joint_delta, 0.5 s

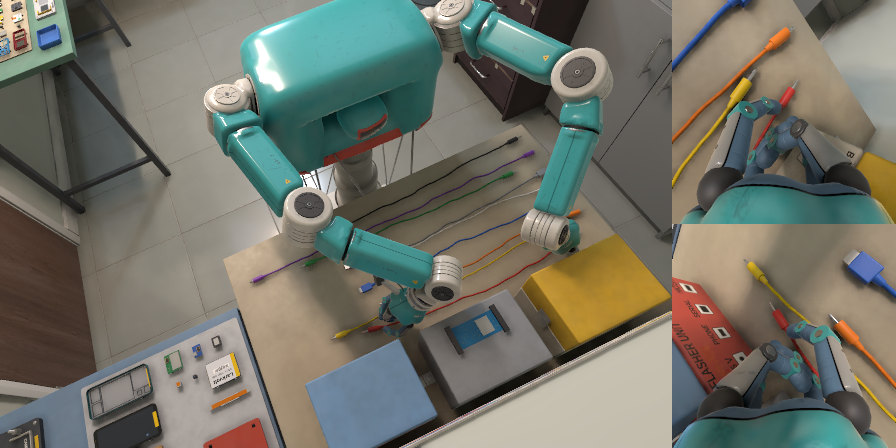R joints 90 9 -91 43 80 -105 -36, 543 -130 35, -4 -58 -82, 5 81 -58, 0, tips 0 24 80, 13 0 123, 0 -5 96, -14 0 123. L joints 96 43 -112 78 89 -87 -33, 530 338 36, -4 57 -82, -7 82 57, 0, tips 0 -24 80, 13 0 123, 0 5 96, -13 0 123. Torso joints 422. Base. Camera 774 -205 1021, -46 6 -89, 36 92 -13

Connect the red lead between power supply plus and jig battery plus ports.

R478544493579482521512500t500500505i500500500m500493489r500500500 L472504498473495510503500t500500505i500500500m500507489r500500500 B500500500
